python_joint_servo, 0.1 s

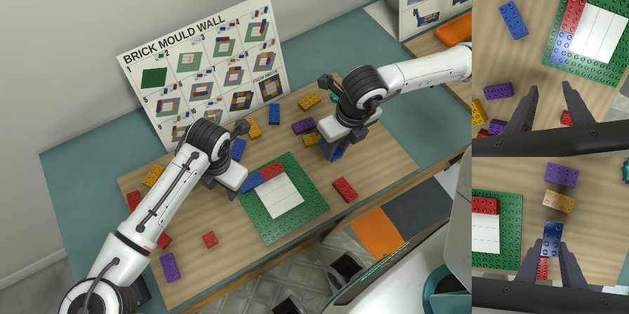R joints 90 45 -85 118 -88 95 -100, 387 -169 99, -1 -1 -100, -12 -99 1, 30. L joints 94 31 -90 97 93 -91 -2, 465 115 99, 0 0 -100, -93 -37 0, 45. Torso joints 328. Base. Camera 206 196 834, 39 -19 -90, -56 -83 -6
right.servo_j([1.562, 0.791, -1.477, 2.064, -1.529, 1.659, -1.749])
right.gripper.move(0.030)
left.servo_j([1.633, 0.538, -1.574, 1.698, 1.624, -1.589, -0.036])
left.gripper.move(0.045)
torso.move(0.328)
base.move(0.000, 0.000, 0.000)

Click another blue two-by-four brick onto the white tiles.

right.servo_j([1.571, 0.617, -1.490, 1.953, -1.540, 1.648, -1.705])
right.gripper.move(0.021)
left.servo_j([1.644, 0.673, -1.576, 1.730, 1.631, -1.607, 0.028])
torso.move(0.324)
